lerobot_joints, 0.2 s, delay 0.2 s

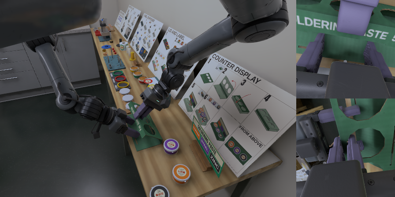R joints 63 17 -116 76 -47 26 96, 291 -16 77, -55 41 -73, 58 -44 -69, 11. L joints 31 25 -122 93 43 -42 51, 270 -4 20, 58 -42 -70, -59 -81 0, 70. Torso joints 682. Base. Camera -124 -360 558, 66 47 -59, 57 -82 -1
{"right_j1.pos": 63.2, "right_j2.pos": 17.1, "right_j3.pos": -116.2, "right_j4.pos": 76.5, "right_j5.pos": -46.6, "right_j6.pos": 25.7, "right_j7.pos": 96.4, "right_grip.pos": 12, "left_j1.pos": 31.2, "left_j2.pos": 24.9, "left_j3.pos": -122.1, "left_j4.pos": 92.8, "left_j5.pos": 43.4, "left_j6.pos": -41.8, "left_j7.pos": 50.8, "left_grip.pos": 74, "t1.pos": 681.7, "forward.pos": 0.0, "left.pos": 0.0, "turn_left.pos": 0.0}

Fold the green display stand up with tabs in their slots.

{"right_j1.pos": 63.2, "right_j2.pos": 17.3, "right_j3.pos": -116.1, "right_j4.pos": 77.5, "right_j5.pos": -46.3, "right_j6.pos": 23.9, "right_j7.pos": 96.8, "right_grip.pos": 8, "left_j1.pos": 31.5, "left_j2.pos": 25.8, "left_j3.pos": -121.7, "left_j4.pos": 93.7, "left_j5.pos": 41.3, "left_j6.pos": -42.2, "left_j7.pos": 51.8, "left_grip.pos": 74, "t1.pos": 681.4, "forward.pos": 0.0, "left.pos": 0.1, "turn_left.pos": 0.0}
